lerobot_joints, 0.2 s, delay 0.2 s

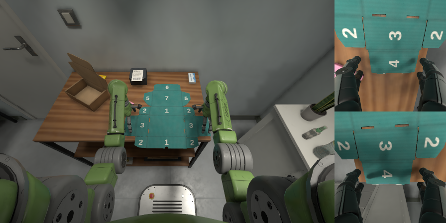R joints 3 -11 78 29 43 -123 40, 510 -221 843, -7 0 -100, 100 -1 -7, 126, tips 18 -74 147, 18 74 147, -18 74 147, -18 -74 146. L joints 4 4 38 67 60 -148 56, 514 226 843, -7 0 -100, -100 1 7, 126, tips 18 74 147, 18 -74 147, -18 -74 147, -18 74 147. Torso joints 713. Base. Head 0 56. Camera 104 0 1547, 56 0 -83, 0 -100 0
{"right_j1.pos": 3.2, "right_j2.pos": -10.5, "right_j3.pos": 77.5, "right_j4.pos": 28.5, "right_j5.pos": 42.8, "right_j6.pos": -123.3, "right_j7.pos": 40.3, "right_grip.pos": 100, "right_thumb_x.pos": 18.4, "right_thumb_y.pos": -74.0, "right_thumb_z.pos": 146.7, "right_index_x.pos": 18.4, "right_index_y.pos": 73.5, "right_index_z.pos": 146.6, "right_middle_x.pos": -18.4, "right_middle_y.pos": 73.5, "right_middle_z.pos": 146.6, "right_ring_x.pos": -18.4, "right_ring_y.pos": -73.7, "right_ring_z.pos": 146.5, "left_j1.pos": 3.7, "left_j2.pos": 3.7, "left_j3.pos": 38.2, "left_j4.pos": 67.0, "left_j5.pos": 60.2, "left_j6.pos": -148.4, "left_j7.pos": 56.3, "left_grip.pos": 100, "left_thumb_x.pos": 18.4, "left_thumb_y.pos": 74.0, "left_thumb_z.pos": 146.6, "left_index_x.pos": 18.4, "left_index_y.pos": -74.1, "left_index_z.pos": 146.5, "left_middle_x.pos": -18.4, "left_middle_y.pos": -74.1, "left_middle_z.pos": 146.5, "left_ring_x.pos": -18.4, "left_ring_y.pos": 74.1, "left_ring_z.pos": 146.5, "t1.pos": 713.0, "forward.pos": 0.0, "left.pos": 0.0, "turn_left.pos": 0.0, "pan.pos": 0.1, "tilt.pos": 56.1}

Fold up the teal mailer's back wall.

{"right_j1.pos": 2.2, "right_j2.pos": -10.0, "right_j3.pos": 73.3, "right_j4.pos": 29.1, "right_j5.pos": 40.1, "right_j6.pos": -118.6, "right_j7.pos": 37.9, "right_grip.pos": 100, "right_thumb_x.pos": 18.4, "right_thumb_y.pos": -73.9, "right_thumb_z.pos": 146.8, "right_index_x.pos": 18.4, "right_index_y.pos": 73.6, "right_index_z.pos": 146.3, "right_middle_x.pos": -18.4, "right_middle_y.pos": 73.6, "right_middle_z.pos": 146.3, "right_ring_x.pos": -18.4, "right_ring_y.pos": -73.7, "right_ring_z.pos": 146.3, "left_j1.pos": 3.1, "left_j2.pos": 4.3, "left_j3.pos": 32.9, "left_j4.pos": 68.6, "left_j5.pos": 54.8, "left_j6.pos": -141.5, "left_j7.pos": 51.3, "left_grip.pos": 100, "left_thumb_x.pos": 18.4, "left_thumb_y.pos": 74.0, "left_thumb_z.pos": 146.6, "left_index_x.pos": 18.4, "left_index_y.pos": -74.1, "left_index_z.pos": 146.5, "left_middle_x.pos": -18.4, "left_middle_y.pos": -74.1, "left_middle_z.pos": 146.5, "left_ring_x.pos": -18.4, "left_ring_y.pos": 74.1, "left_ring_z.pos": 146.5, "t1.pos": 713.0, "forward.pos": 0.1, "left.pos": 0.1, "turn_left.pos": 0.0, "pan.pos": 0.2, "tilt.pos": 56.1}
